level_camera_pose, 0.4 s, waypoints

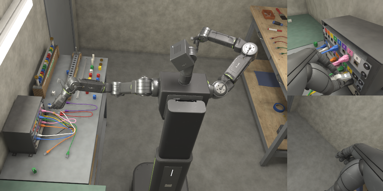R 465 1234 1715, 0 100 0, -2 0 100, 81, tips 13 -10 103, 18 89 104, 3 90 105, -11 90 102, -24 88 86. L -451 1420 1259, -60 79 14, 18 -4 98, 2, tips 13 -30 104, 14 -50 106, 6 -38 52, -8 -36 47, -19 -36 43. Base. Camera 1588, 6 71 70, 100 -8 0
R616809679500600500498500600081t500500500i500500500m500500500r500500500l500500500 L387855565440579514518496598002t500500500i500500500m500500500r500500500l500500500 B500500500

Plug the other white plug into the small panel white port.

L383855561438578502497494600001t505479492i503522490r500500501
